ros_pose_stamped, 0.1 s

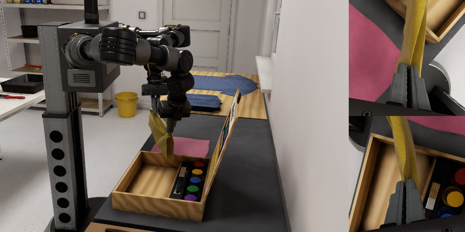R 427 -338 215, -18 30 -94, 93 36 -6, 2. L 352 -140 211, 7 -33 -94, -93 -37 6, 3. Base. Camera 499 -1521 693, -5 94 -34, 100 6 2
right_pose: {position: {x: 0.4268, y: -0.3384, z: 0.2146}, orientation: {x: -0.560, y: -0.809, z: -0.074, w: 0.161}}
right_gripper: {position: 0.0021}
left_pose: {position: {x: 0.3522, y: -0.1402, z: 0.2111}, orientation: {x: 0.817, y: -0.551, z: 0.125, w: 0.118}}
left_gripper: {position: 0.0033}
base: {forward: 0.0000, left: 0.0000, turn_left: 0.000}

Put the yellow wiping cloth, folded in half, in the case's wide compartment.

right_pose: {position: {x: 0.4259, y: -0.3406, z: 0.2144}, orientation: {x: -0.560, y: -0.809, z: -0.075, w: 0.161}}
right_gripper: {position: 0.0000}
left_pose: {position: {x: 0.3515, y: -0.1412, z: 0.2112}, orientation: {x: 0.817, y: -0.551, z: 0.125, w: 0.118}}
left_gripper: {position: 0.0054}
base: {forward: 0.0000, left: 0.0000, turn_left: -0.060}
